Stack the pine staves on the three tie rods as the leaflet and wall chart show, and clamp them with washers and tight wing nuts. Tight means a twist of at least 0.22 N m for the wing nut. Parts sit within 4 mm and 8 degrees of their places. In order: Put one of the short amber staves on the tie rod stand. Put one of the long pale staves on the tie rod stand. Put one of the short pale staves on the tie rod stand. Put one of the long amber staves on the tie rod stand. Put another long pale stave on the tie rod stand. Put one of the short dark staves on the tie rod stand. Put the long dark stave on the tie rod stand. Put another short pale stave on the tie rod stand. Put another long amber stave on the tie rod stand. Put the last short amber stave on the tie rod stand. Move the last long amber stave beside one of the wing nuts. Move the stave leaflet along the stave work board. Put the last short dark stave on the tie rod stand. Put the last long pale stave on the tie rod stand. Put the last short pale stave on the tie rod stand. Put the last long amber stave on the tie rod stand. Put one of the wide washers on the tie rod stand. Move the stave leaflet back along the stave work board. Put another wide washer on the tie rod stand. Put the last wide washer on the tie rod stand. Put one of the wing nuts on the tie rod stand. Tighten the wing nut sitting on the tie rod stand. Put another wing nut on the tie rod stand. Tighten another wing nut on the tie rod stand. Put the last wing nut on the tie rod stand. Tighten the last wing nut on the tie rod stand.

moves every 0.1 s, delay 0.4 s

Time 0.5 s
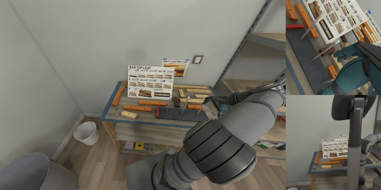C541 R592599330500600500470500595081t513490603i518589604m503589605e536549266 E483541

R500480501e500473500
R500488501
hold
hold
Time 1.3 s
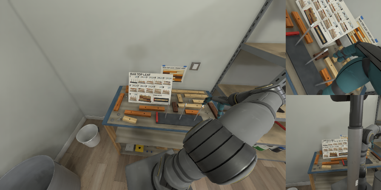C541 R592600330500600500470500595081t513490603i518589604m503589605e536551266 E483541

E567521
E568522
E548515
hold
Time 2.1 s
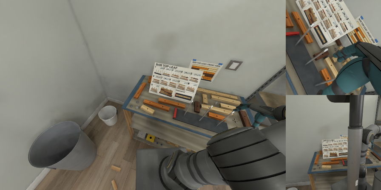C547 R618598301500600500498500600081t513490603i518589604m503589605e545549255 E499547

hold
R500506501t500503501i500497501m500497500
R500512501t500508501i500491501m500491500
R500517501t500512501i500489501m500488500
R500517501t500512500i500488500m500488500
R500512501t500503500i500499500m500499500
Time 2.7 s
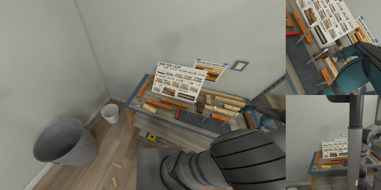C547 R618598299500600500500500600081t513490603i518589604m503589605e546548255 E500547

Rt500513500i500492500m500496500
Rt500503500i500497500m500496500
Rt500511500i500494500m500496500
Rt500498500i500500499
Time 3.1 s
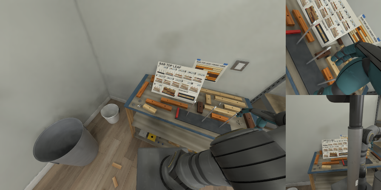C547 R618603299500600500499500600062t513502605i518576606m503577605e546548255 E500547

Ri500501500m500499500
hold
hold
R500499502
hold
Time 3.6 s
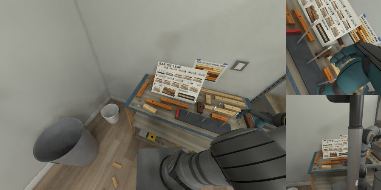C547 R618604299500600500500500600050t513510605i518571606m503574605e546548255 E500547

hold
hold
B500499499
B504494491
B509484477
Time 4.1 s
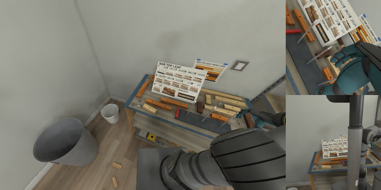C547 R618603300500600500500500600054t513506605i518573606m503573605e546548255 E500547

B516472460
B521461445
B524453434
B526449428
B526449427
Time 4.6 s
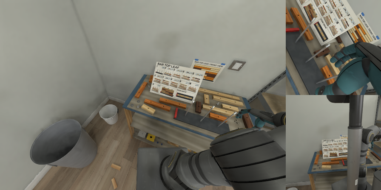C547 R619603300500600500500500600054t513506605i518573606m503573605e549548257 E500547

B525452431
B521458440
B517467454
B511479470
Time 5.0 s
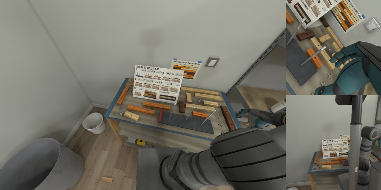C547 R618603300500600500500500600054t513506605i518573606m503573605e549548257 E500547

hold
hold
hold
hold
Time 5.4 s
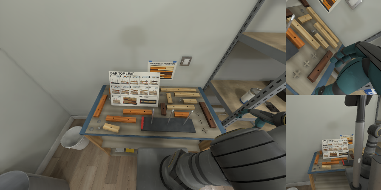C547 R618604299500600500499500600054t513506605i518573606m503573605e545549255 E500547

hold
hold
hold
R493507509
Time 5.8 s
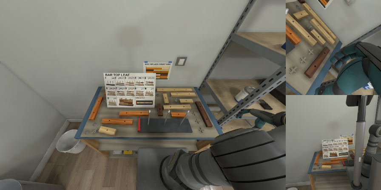C547 R618603300500600500500500600054t513506605i518573606m503573605e546548256 E500547

R486515518
R477525529
R472531536
R469535540499500501500
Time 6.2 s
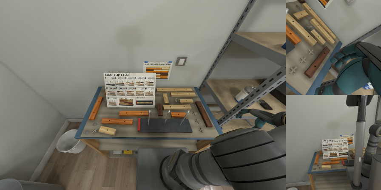C547 R618603300500600500500500600054t513506605i518573606m503573605e546548255 E500547

R467537542497500503500
R468538543495501507500
R468538544492502510500
R470539545491503512500
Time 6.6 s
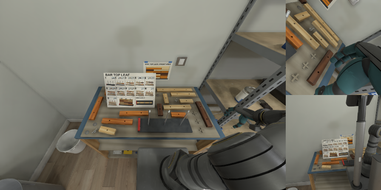C547 R610613310500600500500500600054t513506605i518573606m503573605e544548253 E500547

R470539545489503513500
R471539545490503513500
R471539545490503513500
R472540545491504512500
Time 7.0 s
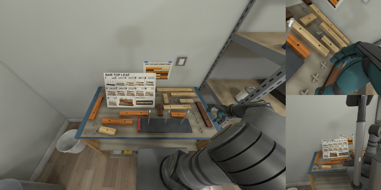C547 R600624323492599493501507600054t513506605i518573606m503573605e546548257 E500547

R473541544492504511500
R475544541494503507500
R477546535
R483545525
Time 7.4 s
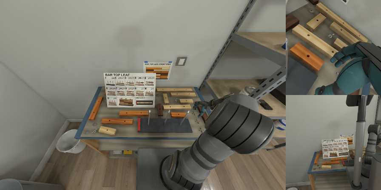C547 R588639339475595480502521598054t513506605i518573606m503573605e552552276 E500547

R490540515
R496527507501500500500
hold
hold
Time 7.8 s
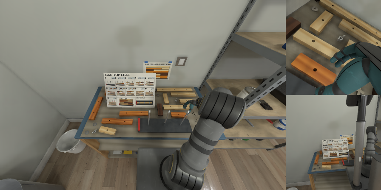C547 R581652350468592476503527596054t513506605i518573606m503573605e555556287 E500547

hold
hold
hold
hold
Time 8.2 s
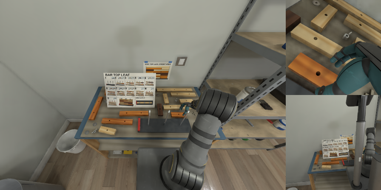C547 R579661353468592476503526596054t513506605i518573606m503573605e557561293 E500547

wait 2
R499507500
R497515501500499500500
R496522501
R497524501500499500500
R499522501
R500519500
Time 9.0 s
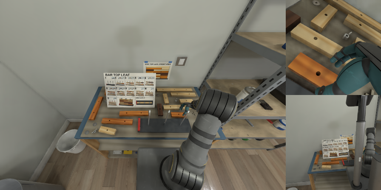C547 R579662353468592476503526597054t513506605i518573606m503573605e557561293 E500547

R500512500
hold
hold
hold
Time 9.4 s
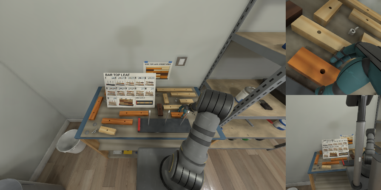C547 R578670353469592476502526597054t513506605i518573606m503573605e560565297 E500547

Rt500504500i500496500m500495501
Rt500509500i500490500m500489501
Rt500510500i500489500m499488501
Rt500510499i500489499m499488500
Rt500499500i500493500m499500500
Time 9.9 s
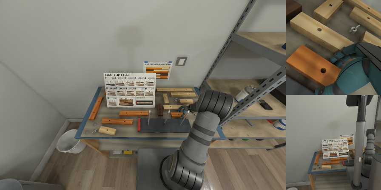C547 R578671353469592477502525597054t513506605i518573606m504572605e561565297 E500547

Rt500508499i500496499m500498499
Rt501518497i500493498m500496498
Rt502524495i500490497m500494498
R500498500
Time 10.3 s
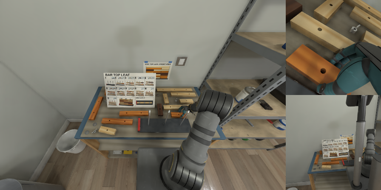C547 R578671353469592477502525597038t513512605i518563606m503563606e561565297 E500547

R500495501t501524494i499486497m501491498
R500490501t501520496i499488498m501492498
R501484501t500516497i499490498
R500479500m500492498
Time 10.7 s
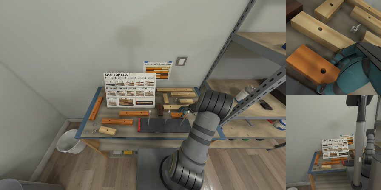C547 R578671353469592476502526597037t513513605i518562605m503563605e561565298 E500547

R500477500
R500480500
hold
hold
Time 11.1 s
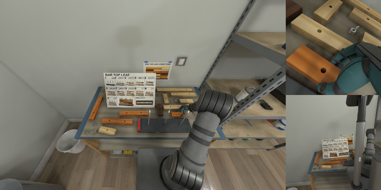C547 R578668353469592476502526597036t513514604i518562605m504563605e559563296 E500547

R500498501
hold
hold
R500488499
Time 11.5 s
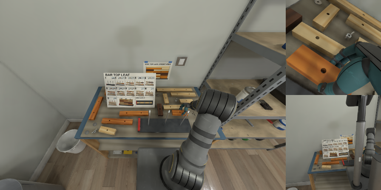C547 R578662353469592476502526597036t513514604i517562605m503563605e558561294 E500547

R500475497
R500458494501499500500
R500448491
R501442488502499501500
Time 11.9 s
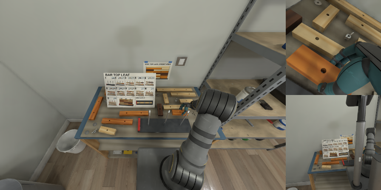C547 R578662353469592476502526597036t513514604i517562605m503563605e558561293 E500547

R501440485503498501500t500518496i500488497m500492498
R501440483504498501500t501520496i500487497m500491498
R500440481504498501500t501522495i500486497m500490498
R500441478503498501500
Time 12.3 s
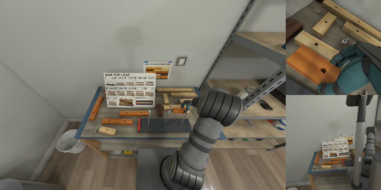C547 R578651351469592477502525597036t513514604i517562605m503563605e555557287 E500547

R500445477m501490497
R501458477501499500500
R501473480
R501487487
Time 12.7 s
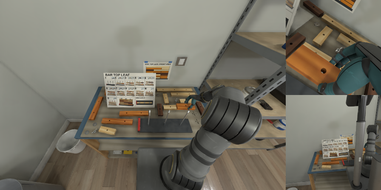C547 R578631346469593480500521598036t512514604i518562605m503562605e550551275 E500547

hold
Rt501516497i499491498m500493498
hold
hold
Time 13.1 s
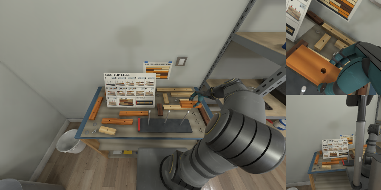C547 R578616338469593482499518598036t512513604i518561605m504562605e547549264 E500547

hold
R496502494
R493504487
R491507483
R492508484
